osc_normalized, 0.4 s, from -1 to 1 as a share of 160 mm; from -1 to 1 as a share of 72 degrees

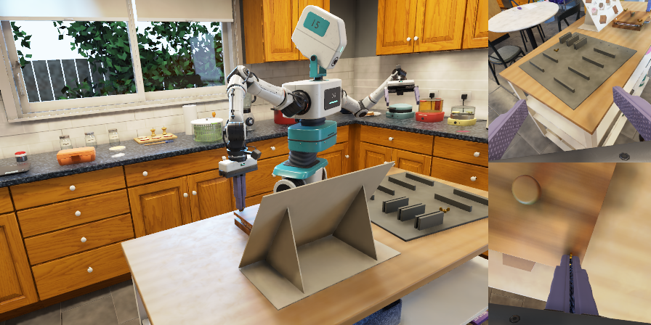R 110 -736 76, -1 -1 -100, -28 -96 1, 2. L 404 280 314, 28 -82 -50, -95 -30 -3, 128. Base. Camera 771 -1575 535, -58 77 -28, 81 59 -6

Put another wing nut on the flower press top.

[-0.002, 0.002, -0.002, 0.003, 0.002, -0.005, 0.37, 0.000, 0.000, 0.000, 0.000, 0.000, 0.000, -1.00, 0.000, 0.000, 0.000]
